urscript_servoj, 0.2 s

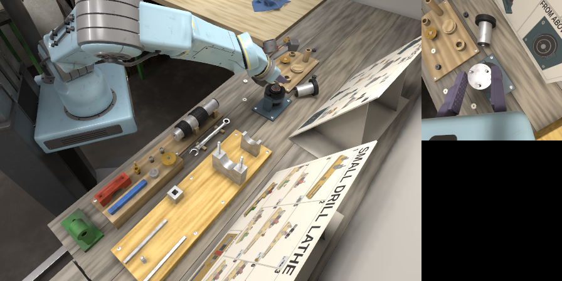R joints 67 55 62 111 64 -18 74, 632 -196 128, 75 10 -66, 14 -99 1, 38. Torso joints 494. Base. Camera 254 -739 636, 17 60 -78, 95 -30 -2
servoj([1.1768, 0.9623, 1.0806, 1.9371, 1.1220, -0.3186, 1.2856])
rq_move(122)
set_torso([0.494])
set_base([0.000, 0.000, 0.0000])

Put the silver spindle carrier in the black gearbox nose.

servoj([1.1805, 0.9844, 1.0888, 1.9395, 1.1026, -0.3366, 1.2980])
rq_move(153)
set_base([0.000, 0.000, -0.0001])
